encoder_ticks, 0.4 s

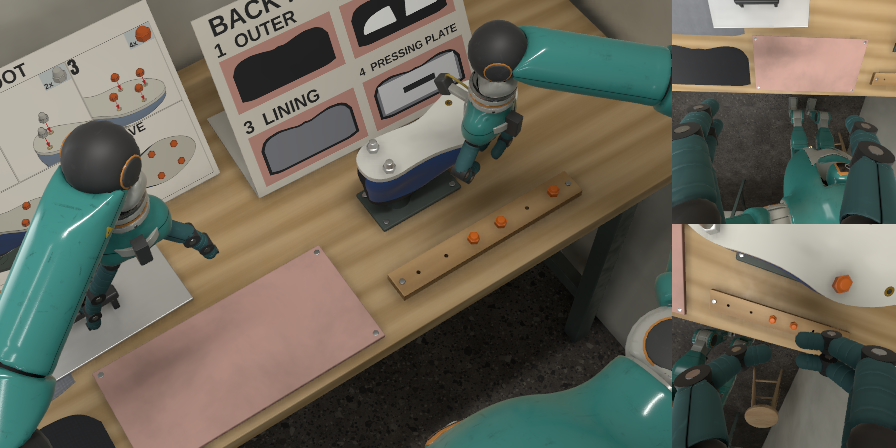R joints 105 80 -60 108 102 -100 122, 484 -263 173, 1 0 -100, 38 -93 0, 22, tips 0 -20 129, 12 18 131, -12 19 131. L joints 137 74 -69 93 -61 116 -32, 455 224 357, 0 0 -100, 0 -100 0, 126, tips 0 75 145, 12 -74 147, -12 -74 147. Torso joints 392. Base. Camera -151 303 1386, 46 -24 -85, -52 -86 -4
3248,2963,1368,3271,3212,914,3433,22,0,-20,129,12,18,131,-12,19,131,3612,2893,1261,3104,1351,3363,1679,126,0,75,145,12,-74,147,-12,-74,147,392,0,0,2048

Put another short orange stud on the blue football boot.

3159,2964,1393,3373,3173,965,2976,22,0,-20,129,12,18,131,-12,19,131,3612,2892,1261,3104,1351,3363,1679,126,0,75,145,12,-74,147,-12,-74,147,392,0,0,2048
